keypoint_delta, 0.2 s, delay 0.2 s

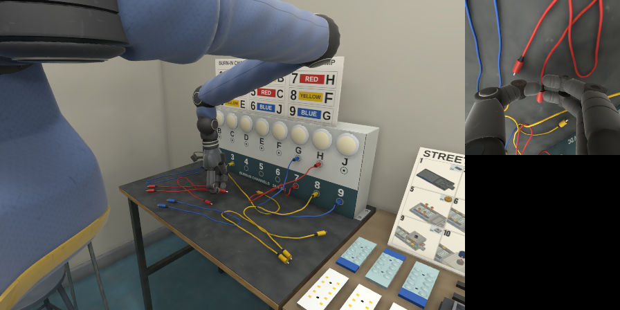R -61 477 953, 12 99 -4, 27 0 96, 2, tips 0 -14 159, 15 9 159, -15 12 160. Base. Camera 511, 0 33 94, 100 1 0

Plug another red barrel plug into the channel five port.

R529429503512499515495499508t500507496i500498499m500494497 B500500500
